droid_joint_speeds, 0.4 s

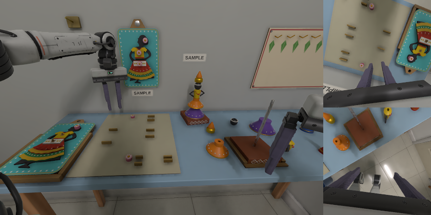R joints 118 25 -92 90 -64 100 -114, 440 -95 95, 0 0 -100, 0 -100 0, 128. L joints -25 125 23 71 -59 95 -118, 437 526 89, -2 1 -100, -91 42 2, 32. Torso joints 117. Base. Head 36 26. Camera 144 54 333, 73 53 -44, 59 -81 0

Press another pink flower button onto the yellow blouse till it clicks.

[0.00, 0.00, 0.00, 0.00, 0.00, 0.00, 0.00, 0.00, -0.56, 0.28, 0.30, -0.32, 0.13, -0.14, -0.99, 0.75, 0.000, 0.000, 0.000, 0.000, 0.00, 0.00]
